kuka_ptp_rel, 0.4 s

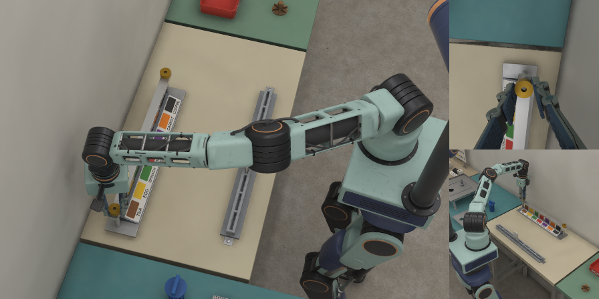R joints -52 74 -58 49 56 79 76, 603 352 960, 0 -1 -100, 91 42 -1, 28. Torso joints 435. Base. Camera 122 1053 2585, 15 -50 -85, -94 -33 3

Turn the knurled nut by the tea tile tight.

PTP_REL {A1 -0.08, A2 0.48, A3 -1.07, A4 -0.26, A5 1.30, A6 0.64, A7 23.73}
GRIP(0.4)
